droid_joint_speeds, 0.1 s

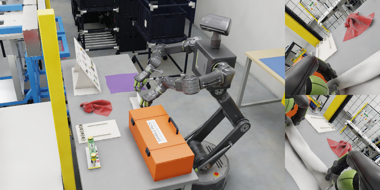R joints 55 45 -66 121 32 -66 51, 492 -98 73, 20 8 -98, 90 38 21, 0, tips 16 56 119, 24 47 122, 6 58 127, -10 43 56, -22 42 51. L joints 101 29 -120 117 38 -77 107, 503 110 66, 18 10 -98, -98 -9 -19, 0, tips 17 -43 122, 24 -58 125, 7 -56 124, -10 -43 56, -22 -42 51. Torso joints 418. Base. Camera 965 1687 1257, -22 -80 -55, -97 25 3

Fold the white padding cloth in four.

[-0.11, -0.02, -0.05, -0.01, -0.21, 0.05, 0.04, 1.00, 0.000, 0.000, 0.000, 0.000, 0.000, 0.000, 0.000, 0.000, 0.000, 0.000, 0.000, 0.000, 0.000, 0.000, 0.000, -0.09, -0.05, -0.06, -0.04, -0.15, -0.05, 0.04, 1.00, 0.000, 0.000, 0.000, 0.000, 0.000, 0.000, 0.000, 0.000, 0.000, 0.000, 0.000, 0.000, 0.000, 0.000, 0.000, 0.000, 0.000, 0.000, 0.00]
